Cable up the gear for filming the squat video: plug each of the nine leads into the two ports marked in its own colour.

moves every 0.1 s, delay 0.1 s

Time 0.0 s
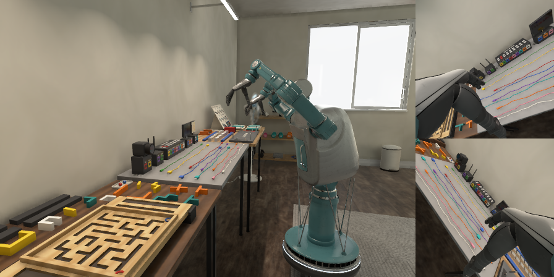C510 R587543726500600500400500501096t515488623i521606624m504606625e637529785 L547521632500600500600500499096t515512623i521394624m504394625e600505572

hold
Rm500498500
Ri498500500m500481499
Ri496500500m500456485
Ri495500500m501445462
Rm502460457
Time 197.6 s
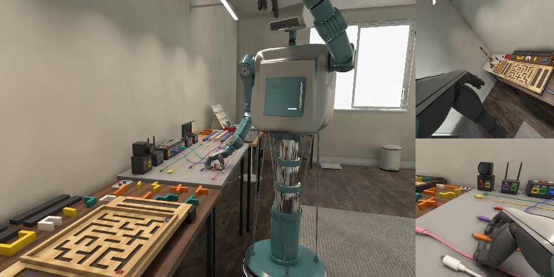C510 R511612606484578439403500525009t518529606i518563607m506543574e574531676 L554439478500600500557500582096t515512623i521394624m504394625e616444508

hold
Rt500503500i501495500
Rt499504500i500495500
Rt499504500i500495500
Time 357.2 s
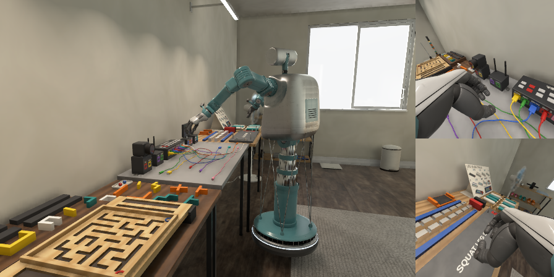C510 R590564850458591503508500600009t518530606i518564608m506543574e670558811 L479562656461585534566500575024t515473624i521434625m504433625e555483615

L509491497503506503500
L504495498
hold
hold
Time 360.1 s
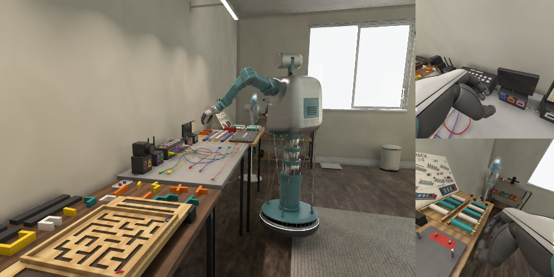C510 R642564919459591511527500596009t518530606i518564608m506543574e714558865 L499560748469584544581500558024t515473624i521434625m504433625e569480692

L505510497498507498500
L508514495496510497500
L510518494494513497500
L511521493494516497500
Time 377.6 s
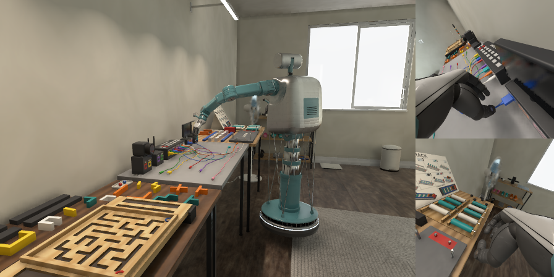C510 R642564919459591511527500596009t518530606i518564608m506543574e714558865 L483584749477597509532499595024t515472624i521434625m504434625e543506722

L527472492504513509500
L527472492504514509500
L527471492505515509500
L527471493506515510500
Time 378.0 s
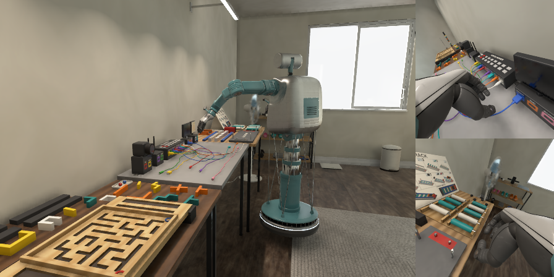C510 R642564919459591511527500596009t518530606i518564608m506543574e714558865 L494571746466592521551499586024t515472624i521434625m504434625e554496704

L527472492506515509500e536480464
L524476493505514508500e535483470
L520479494505512507500e533487476
L514486496504508504500
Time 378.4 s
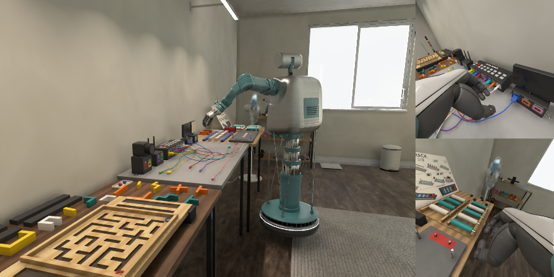C510 R642564919459591511527500596009t518530606i518564608m506543574e714558865 L502562743461586533565500576024t515472624i521434625m504434625e568489690

L509491497503505502500
L504496499
hold
L500500500500500500500
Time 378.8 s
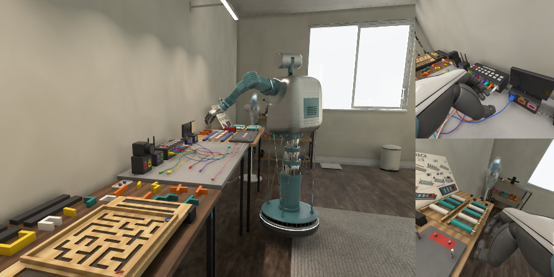C510 R642564919459591511527500596009t518530606i518564608m506543574e714558865 L505559743461584537568500573024t515472624i521434625m504434625e573487688

hold
B500500499
B500499492
B502495480
B503491465
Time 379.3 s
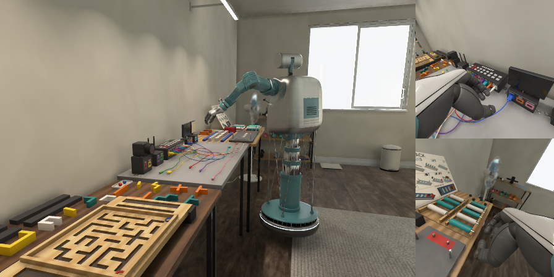C510 R649564920460591513531500595009t518530606i518564608m506543574e717558865 L504560751462584539571499570024t515472624i521434625m504434625e571487691

B504488453
L500499501 B505486442
B506484435
B506482431
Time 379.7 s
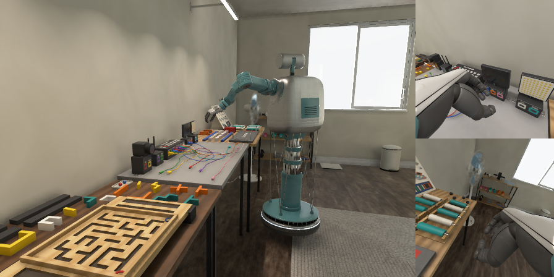C510 R676564927462591519545500589009t518530606i518564608m506543574e736558860 L506560782469584544582500558024t515472624i521434625m504434625e562487715

B505482430
B505483432
B505485437
B505487445
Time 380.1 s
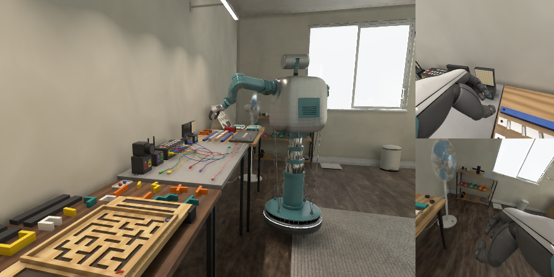C510 R717564928468591527565500576009t518530606i518564608m506543574e758558851 L518559826480584550593500538024t515472624i521434625m504434625e557487745

B504489456
B502492469
L500500499 B501496483
hold
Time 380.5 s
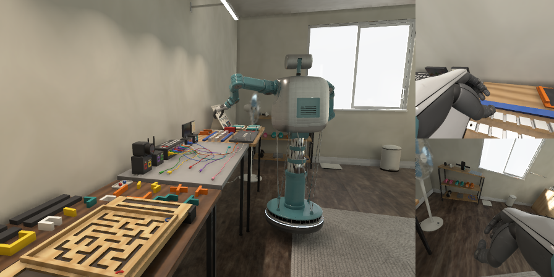C510 R732564926470591530571500571009t518530606i518564608m506543574e768558844 L525559841484584551595500530024t515472624i521434625m504434625e557487759

hold
hold
hold
hold
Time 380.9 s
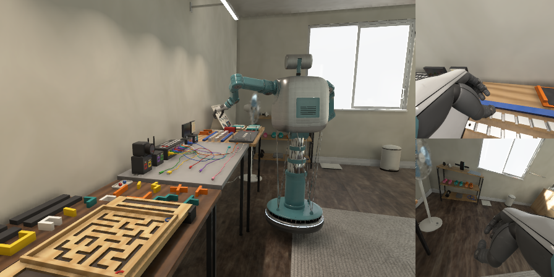C510 R731564926470591530571500571009t518530606i518564608m506543574e767558844 L525559841484584552595500530024t515472624i521434625m504434625e557487759

hold
L503500499
L507500498
L510501497
L510501497
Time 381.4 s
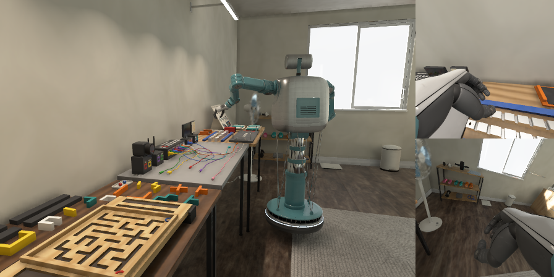C510 R731564926470591530571500571009t518530606i518564608m506543574e767558844 L527559840484584552595500530024t515472624i521434625m504434625e558487759

L510501497
L508500498
L505500499
hold
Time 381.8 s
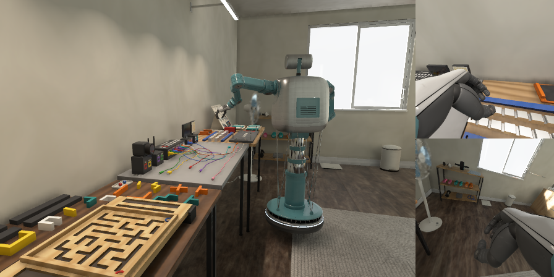C510 R731564926470591530571500571009t518530606i518564608m506543574e767558844 L531560839484584552595500530024t515472624i521434625m504434625e558486758

hold
hold
L500500500500500501500
L498499500
L495498499499500501500
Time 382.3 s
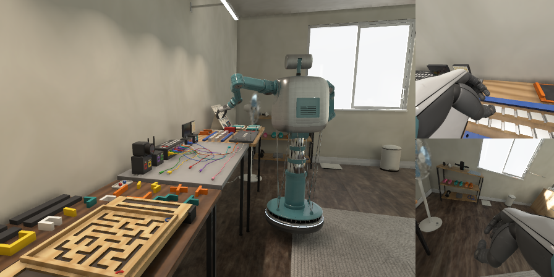C510 R731564926470591530571500571009t518530606i518564608m506543574e767558844 L531560839483584552595500530024t515472624i521434625m504434625e558486758

L491496499499499502500e501504497
L487495498498499502500e501505497
L484493497497498503500e501505497
L481491496496498504500e501505497
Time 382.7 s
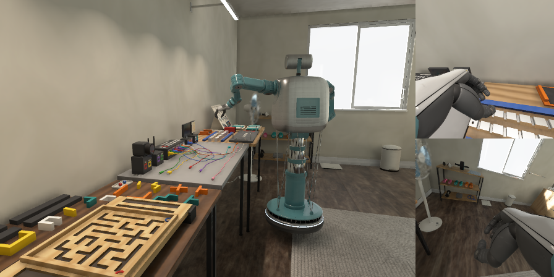C510 R731564926470591530571500571009t518530606i518564608m506543574e767558844 L526558838481585549595504531024t515472624i521434625m504434625e558488757

L478490495495498503500e501506497
L475488493495497503500e501507497
L474487490494496503500e502509494
L472486488493496502500e502511495
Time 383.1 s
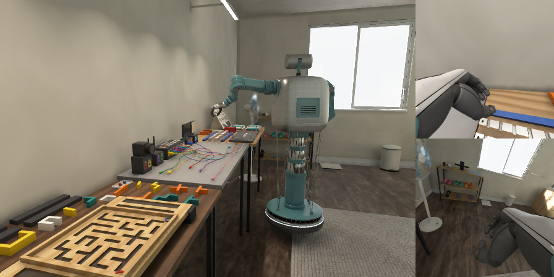C510 R731564926470591530571500571009t518530606i518564608m506543574e767558844 L516553836475587542593510534024t515472624i521434625m504434625e559491755

L472485486493496501500e502511496
L472485483493496500500e502512496
L472486480493496498500e503514494
L473487477493496496500e502515497
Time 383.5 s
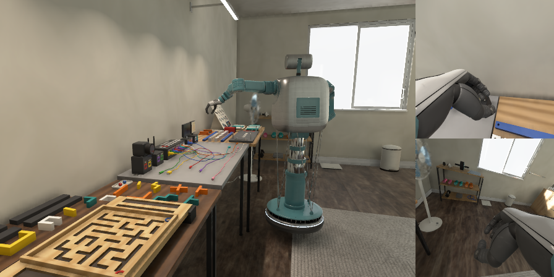C510 R731564926470591530571500571009t518530606i518564608m506543574e767558844 L503547827473591530591515539024t515472624i521434625m504434625e560496753

L476489475493496493500e502516497
L479490473494497491500e503518496
L483493471496499489500e504520496
L487497470497502486500e503521498
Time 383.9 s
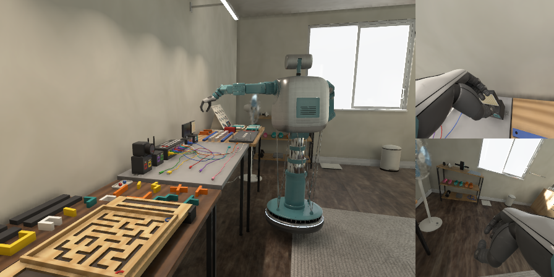C510 R731564926470591530571500571009t518530606i518564608m506543574e767558844 L495543817482596522591508542024t515472624i521434625m504434625e561504752

L491500471499504484500e503522500
L495504473502507482500e503521501
L500506475505510481500e503523503
L504508477509513482500e503526505
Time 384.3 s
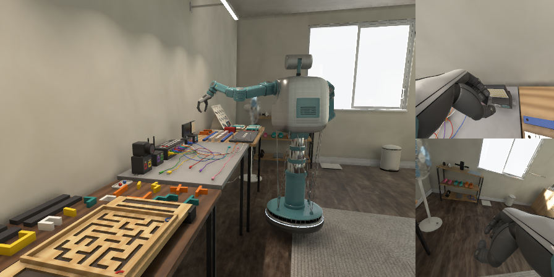C510 R731564926470591530571500571009t518530606i518564608m506543574e767558844 L492543805508597523593484534024t515472624i521434625m504434625e562513752

L507509478514515483500e504529507
L508507476519515485500e505528508
L508505470524512489500e506530510
L505504457526503494500e508530509
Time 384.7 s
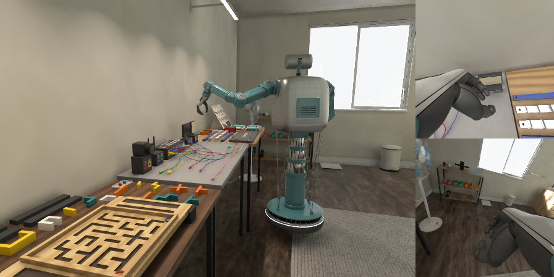C510 R731564926470591530571500571009t518530606i518564608m506543574e767558844 L496546796536584540590457508024t515472624i521434625m504434625e564526756

L502504445522493498500e509525506
L500504436513488502500e508516502
L501502431504487505500e506507497
L502499428497489508500e504499494
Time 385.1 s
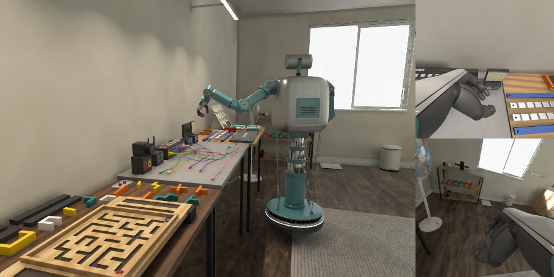C510 R731564926470591530571500571009t518530606i518564608m506543574e767558844 L497547773532569565589455504024t515472624i521434625m504434625e568533757

L505497426492492510500e502494492
L508495427488496511500e501490490
L512494430485499510500e500487490
L516495434484500508500e499486491
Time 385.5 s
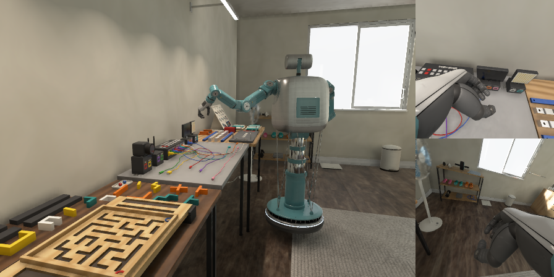C510 R731564926470591530571500571009t518530606i518564608m506543574e767558844 L499547742515578560594469516024t515472624i521434625m504434625e568530753

L520498439484502506500e500487491
L523502445485504504500e500487492
L525504452487505503500e498487494
L526507459488507501500e499488494
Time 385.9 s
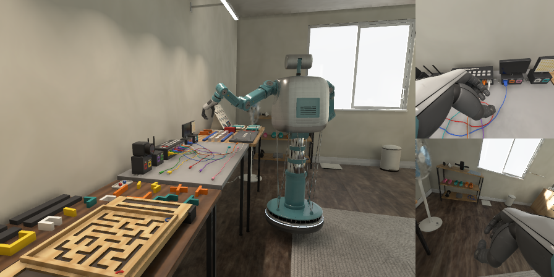C510 R731564926470591530571500571009t518530606i518564608m506543574e767558844 L508548718510589544597481516024t515472624i521434625m504434625e568525750

L527510466490509500500e500489494
L526511472491510499500e500489494
L524512479492512499500e498489495
L522514484494514499500e500490497
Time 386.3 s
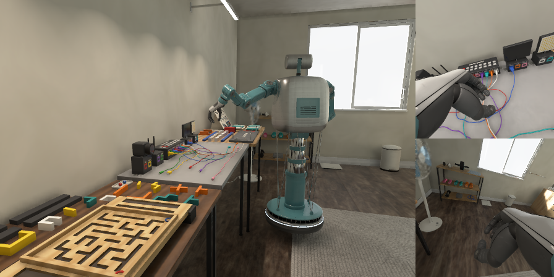C510 R731564926470591530571500571009t518530606i518564608m506543574e767558844 L521554703516594530598483503024t515472624i521434625m504434625e568521747

L520516491496515499500e499491497
L518516495497516499500e499491498
L515516499497517500500e498494499
L512515502498518501500e499495499
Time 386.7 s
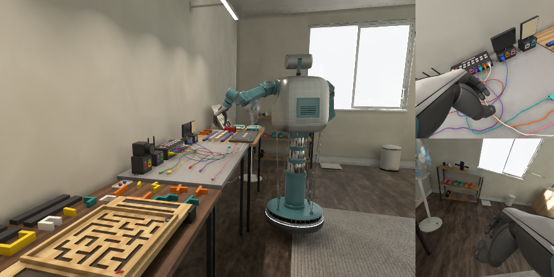C510 R731564926470591530571500571009t518530606i518564608m506543574e767558844 L528560700522595523597482484024t515472624i521434625m504434625e568517746

L510514505499519501500e499493499
L509513507499519501500e497493499
L506512508500519502500e499494499
L504511509500518503500e498496500
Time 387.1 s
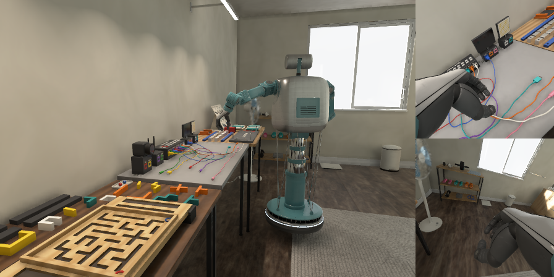C510 R731564926470591530571500571009t518530606i518564608m506543574e767558844 L533567702525596515589484458024t515472624i521434625m504434625e568515746

L503510510500518503500e497495501
L501509511501518503500e499495501
L500507510501517504500e499495499
L499506510501516504500e500499501
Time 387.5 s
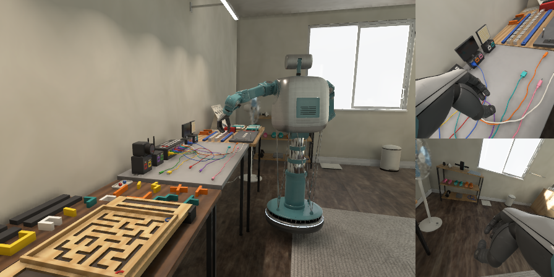C510 R731564926470591530571500571009t518530606i518564608m506543574e767558845 L534571706523597509576488436024t515472624i521434625m504434625e567513746

L499505510501515504500e499499501
L498505509501514504500e499496501
L498504508500512504500
L498503507500511503500
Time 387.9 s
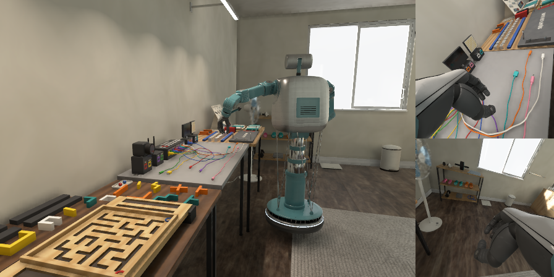C510 R731564926470591530571500571009t518530606i518564608m506543574e767558844 L533573710518598506561493421024t515472624i521434625m504434625e566512747

L498503507501510503500
L498502506501508503500e498496500
L498501505501506502500
L498500504500505502500
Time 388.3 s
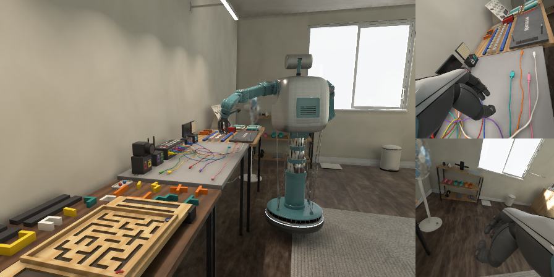C510 R731564926470591530571500571009t518530606i518564608m506543574e767558845 L532574713515599505550497413024t515472624i521434625m504434625e566511747

L500501502500503501500
L500501501500502500500
hold
hold
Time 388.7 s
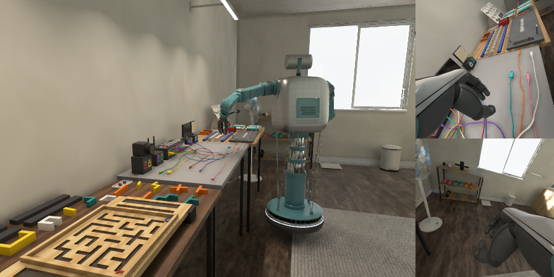C510 R731564926470591530571500571009t518530606i518564608m506543574e767558845 L531575714514599504546497411024t515472624i521434625m504434625e566512747

L500502502500498500500t500502500i500498500m500498500
L501504505500495500500
L502508510500492500500t500502500
L504512515500489500500
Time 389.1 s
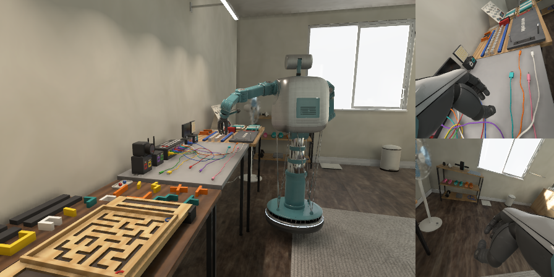C510 R731564926470591530571500571009t518530606i518564608m506543574e767558845 L532576715513599505550497413027t515474625i521432625m504432625e562511752

L505515519500486500500
L506517521500483500500
L507518522500482500500
L507519523500482500500
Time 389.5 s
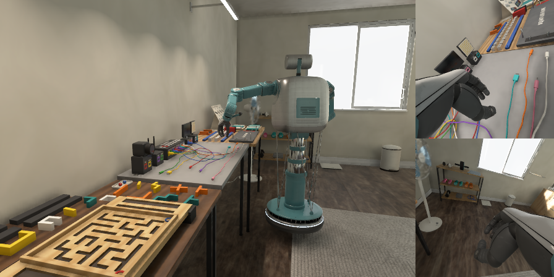C510 R731564926470591530571500571009t518530606i518564608m506543574e767558845 L534582723511599507568498427028t515475625i521432625m504432625e555510764

L507519523500482499500
L507518523500482499500
L507518523501482500500
L507518522500483500500
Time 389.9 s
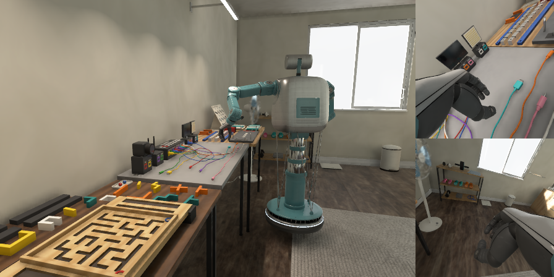C510 R731564926470591530571500571009t518530606i518564608m506543574e767558845 L537590733509599510585498447028t515475625i521432625m504432625e551508773

L506517519500485500500
L504513516500487500500
L503509512500491500500
L502506508500494500500
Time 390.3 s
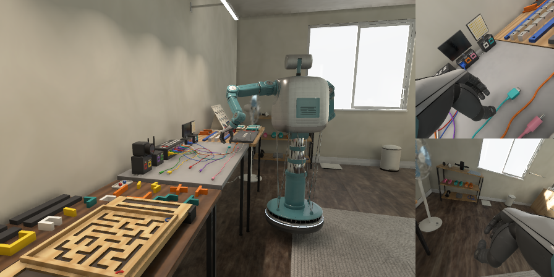C510 R731564926470591530571500571009t518530606i518564608m506543574e767558845 L539597741506599512594498467028t515475625i521432625m504432625e550506778

hold
L500501501
hold
hold
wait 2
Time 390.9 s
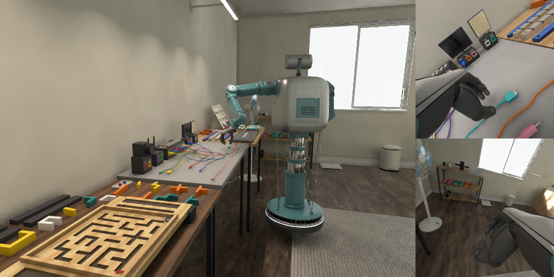C510 R731564926470591530571500571009t518530606i518564608m506543574e767558845 L539598743506599513595498470028t515475625i521432625m504432625e550506779

hold
L501502502
L502505506
L504509512
L506512516500500499500
L506513516
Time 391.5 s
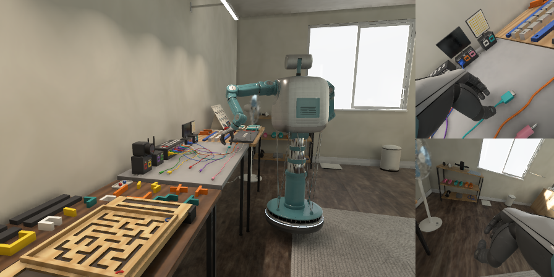C510 R731564926470591530571500571009t518530606i518564608m506543574e767558845 L541601746506599513595498470028t515475625i521432625m504432625e549506780

L505513513
L504512509
L502510505
L501507502
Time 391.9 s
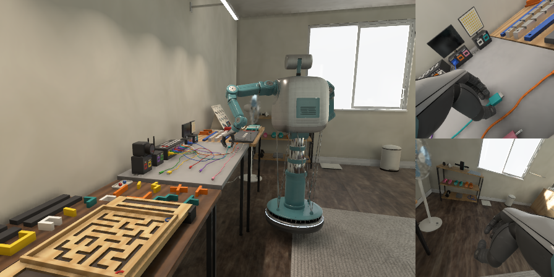C510 R731564926470591530571500571009t518530606i518564608m506543574e767558845 L543606751507599513595497470028t515475625i521432625m504432625e549507780

L501504501
hold
Lm500499502
L501503500m501498502
hold
Lt500497500i500502500m500500502
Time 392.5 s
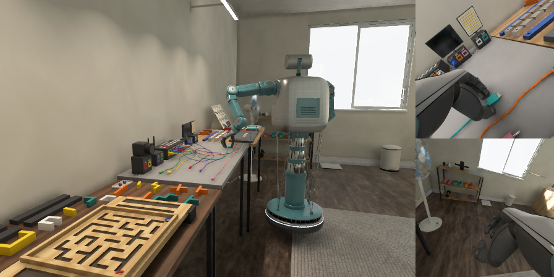C510 R731564926470591530571500571009t518530606i518564608m506543574e767558845 L542607751506599512595498470027t515475624i521432625m504433624e550508779

Lt500495500i500504500m500503501
Lt500495500
Lt500495500i500504500m500504501
Lt500495500i500504500
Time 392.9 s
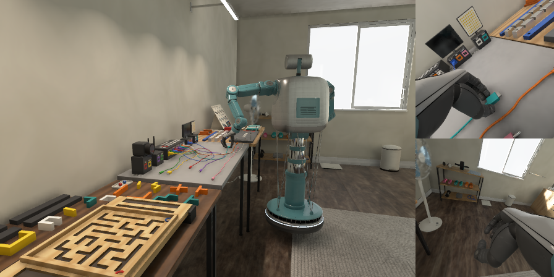C510 R731564926470591530571500571009t518530606i518564608m506543574e767558845 L542607751506599512595498470019t515469625i521436625m504436624e550507779

Lt500495500i500504500m500503501
Lt500501500i500499500m500504501
hold
Lm500504501
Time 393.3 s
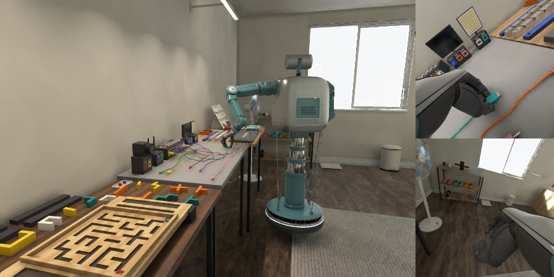C510 R731564926470591530571500571009t518530606i518564608m506543574e767558845 L542607751506599512595498470016t515469625i521436625m504440625e550507780

L502504500500500499500m500504501
Lm500504501
Lm500504501
Lm500504501
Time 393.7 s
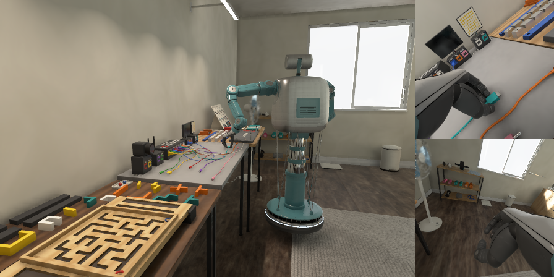C510 R731564926470591530571500571009t518530606i518564608m506543574e767558845 L542607752506599512595498469015t515470625i521436625m504444625e549507780

L503504499t500498500m500499501
Lt501489497i500506498m500500499
Lt502480494i499511497m500503498
Lt502476491i499514495m500507497
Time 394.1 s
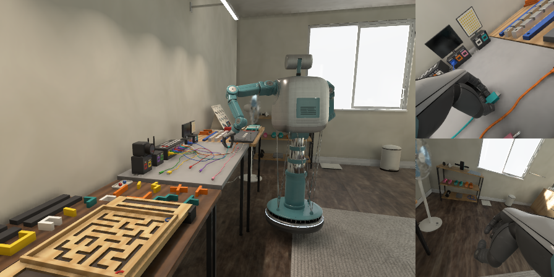C510 R731564926470591530571500571009t518530606i518564608m506543574e767558845 L542607752506599512595498469011t515466624i521437625m504444624e550508779

hold
hold
L502502499
L502500499i500514496
L501496499
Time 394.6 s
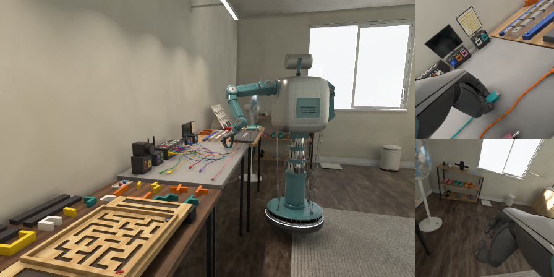C510 R731564926470591530571500571009t518530606i518564608m506543574e767558845 L543607751506599512595498470010t515466624i521437625m504444624e550507780

L500491499
L500486500t502481493i499513495
L500483500t502484495i499511496m501506498
L500485500
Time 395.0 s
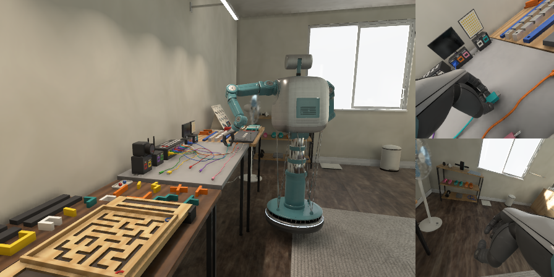C510 R731564926470591530571500571009t518530606i518564608m506543574e767558845 L543602751507599512595497470010t515466624i521437625m504444625e549505782

L500490500
L500495500
hold
hold
